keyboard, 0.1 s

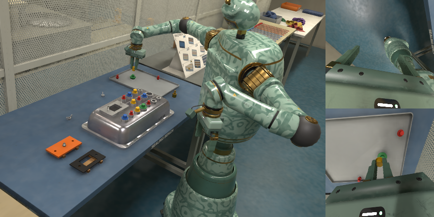R -66 751 1836, 0 100 2, -93 -1 37, 16. L 240 628 928, 0 100 0, -22 0 98, 110. Base. Camera 839, 7 48 87, 99 -15 0

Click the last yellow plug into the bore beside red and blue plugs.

R> d7 r6 s23 x16
